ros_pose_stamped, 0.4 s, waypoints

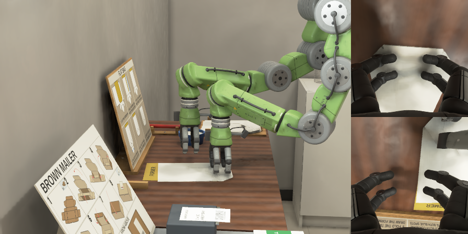R 510 -7 40, 0 1 -100, -17 98 1, 53, tips 19 -35 134, 18 35 135, -18 35 135, -18 -35 135. L 404 87 2, 0 0 -100, -17 98 0, 44, tips 18 30 131, 18 -30 131, -18 -31 131, -18 31 131. Base. Camera 359 1881 617, 10 -97 -24, -99 -10 0
right_pose: {position: {x: 0.5100, y: -0.0072, z: 0.0400}, orientation: {x: 0.087, y: -0.996, z: -0.005, w: 0.000}}
right_gripper: {position: 0.0534}
right_thumb: {thumb_x: 0.0186, thumb_y: -0.0348, thumb_z: 0.1345}
right_index: {index_x: 0.0184, index_y: 0.0346, index_z: 0.1347}
right_middle: {middle_x: -0.0184, middle_y: 0.0346, middle_z: 0.1347}
right_ring: {ring_x: -0.0184, ring_y: -0.0347, ring_z: 0.1348}
left_pose: {position: {x: 0.4041, y: 0.0872, z: 0.0020}, orientation: {x: -0.087, y: 0.996, z: 0.000, w: 0.002}}
left_gripper: {position: 0.0442}
left_thumb: {thumb_x: 0.0184, thumb_y: 0.0299, thumb_z: 0.1308}
left_index: {index_x: 0.0184, index_y: -0.0302, index_z: 0.1308}
left_middle: {middle_x: -0.0184, middle_y: -0.0306, middle_z: 0.1307}
left_ring: {ring_x: -0.0184, ring_y: 0.0307, ring_z: 0.1307}
base: {forward: 0.0000, left: 0.0000, turn_left: 0.000}

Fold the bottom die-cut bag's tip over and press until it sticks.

right_pose: {position: {x: 0.5107, y: -0.0076, z: 0.0403}, orientation: {x: 0.087, y: -0.996, z: -0.005, w: 0.000}}
right_gripper: {position: 0.0536}
right_thumb: {thumb_x: 0.0186, thumb_y: -0.0349, thumb_z: 0.1351}
right_index: {index_x: 0.0184, index_y: 0.0349, index_z: 0.1347}
right_middle: {middle_x: -0.0184, middle_y: 0.0349, middle_z: 0.1348}
right_ring: {ring_x: -0.0184, ring_y: -0.0352, ring_z: 0.1351}
left_pose: {position: {x: 0.4043, y: 0.0877, z: 0.0069}, orientation: {x: -0.087, y: 0.996, z: 0.001, w: 0.002}}
left_gripper: {position: 0.0513}
left_thumb: {thumb_x: 0.0184, thumb_y: 0.0339, thumb_z: 0.1338}
left_index: {index_x: 0.0184, index_y: -0.0368, index_z: 0.1358}
left_middle: {middle_x: -0.0184, middle_y: -0.0351, middle_z: 0.1348}
left_ring: {ring_x: -0.0184, ring_y: 0.0358, ring_z: 0.1347}
